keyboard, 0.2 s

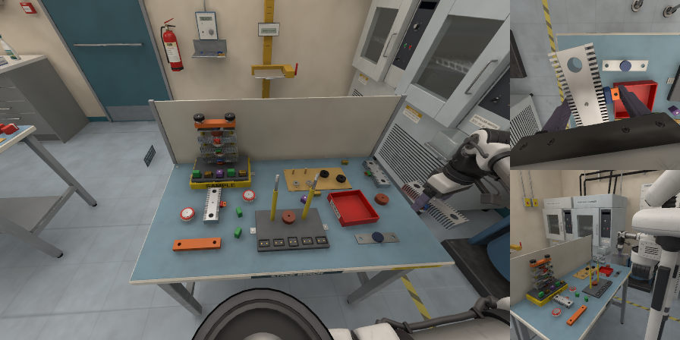R 533 471 346, 2 100 2, -96 2 -28, 81. Base. Camera 645, 0 69 72, 100 0 0

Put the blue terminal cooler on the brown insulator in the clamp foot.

> a48 r25 w2 q9 x13
